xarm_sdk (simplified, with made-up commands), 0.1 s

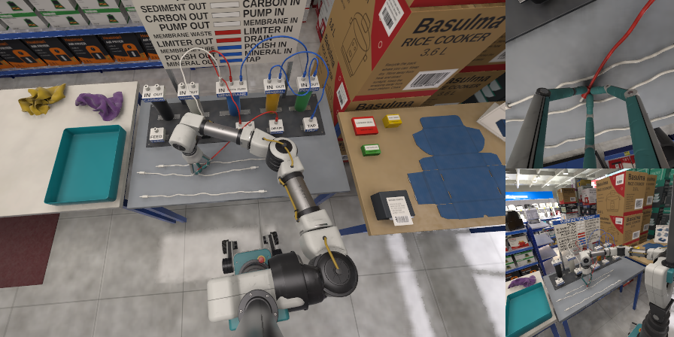R 563 179 779, 0 0 -100, -82 -57 0, 7, tips 0 -12 197, 7 4 197, -8 5 197. Base. Camera 157 -11 1739, 35 -6 -93, -16 -99 0
arm.set_servo_cartesian([563.3, 178.9, 778.9, -180.0, 0.1, -55.3])
arm.set_gripper_position(34)
arm.move_thumb(0.0, -12.2, 197.5)
arm.move_index(7.0, 4.2, 196.5)
arm.move_middle(-8.0, 4.8, 196.7)
base.move(0.0, 0.0, 0.0)

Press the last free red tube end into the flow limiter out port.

arm.set_servo_cartesian([563.4, 178.3, 770.9, -180.0, 0.1, -55.6])
arm.set_gripper_position(126)
arm.move_thumb(0.0, -19.6, 199.9)
arm.move_index(16.4, 9.9, 199.6)
arm.move_middle(-16.6, 9.7, 199.9)
base.move(0.0, -0.1, 0.0)
